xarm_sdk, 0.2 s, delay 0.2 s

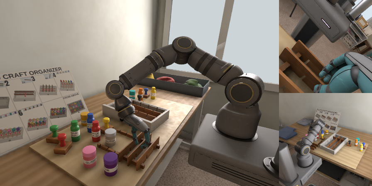R 347 206 54, 0 0 -100, -100 -1 0, 16, tips 13 25 105, 18 54 105, 4 53 105. Base. Camera 100 642 421, 48 -81 -32, -85 -52 4
arm.set_servo_cartesian([346.9, 206.0, 54.4, 179.9, 0.0, -89.7])
arm.set_gripper_position(165)
arm.move_thumb(12.6, 25.4, 104.6)
arm.move_index(17.7, 54.1, 105.3)
arm.move_middle(3.8, 53.2, 104.8)
base.move(0.0, 0.0, 0.0)

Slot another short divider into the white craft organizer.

arm.set_servo_cartesian([346.7, 205.9, 44.8, 179.7, 0.2, -89.7])
arm.set_gripper_position(166)
arm.move_thumb(12.7, 25.4, 104.6)
arm.move_index(17.7, 53.9, 105.2)
arm.move_middle(3.8, 53.3, 104.8)
